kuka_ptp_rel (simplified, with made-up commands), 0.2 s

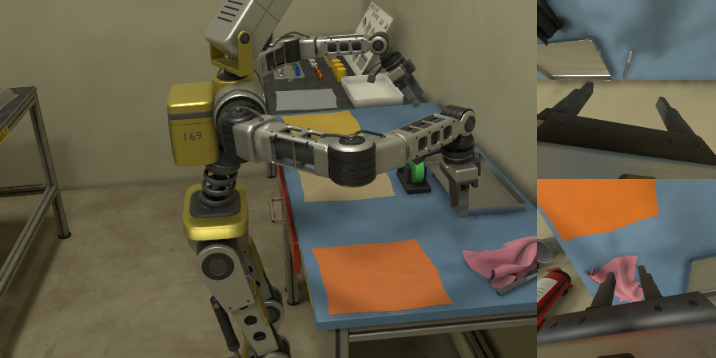R joints 94 52 -93 86 -91 86 -146, 520 -298 1021, 10 0 -99, 0 100 0, 40. L joints 88 58 -84 79 89 -58 -2, 613 339 1060, 55 -22 -81, 37 93 0, 110. Torso joints 458. Base. Camera 41 -1479 1713, 4 90 -44, 100 -8 -6

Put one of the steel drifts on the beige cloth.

L: PTP_REL {A1 -0.46, A2 -0.60, A3 -0.04, A4 -0.79, A5 -0.07, A6 0.48, A7 -0.25}
